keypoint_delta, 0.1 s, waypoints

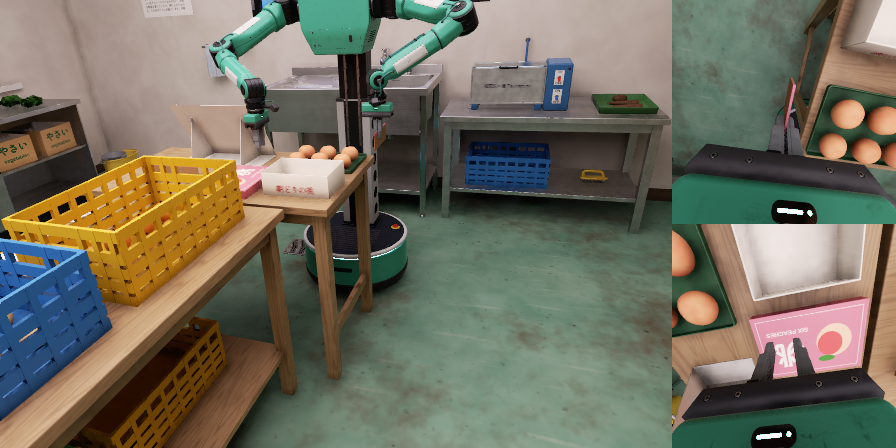R -328 483 1767, -2 100 0, -34 -1 -94, 27. L 130 485 1783, 0 100 0, -94 0 34, 2. Base. Camera 1435, -3 43 90, 100 7 0

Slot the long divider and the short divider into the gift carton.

R494502501501500499501499499 L495498501505501499496501502 B513479500
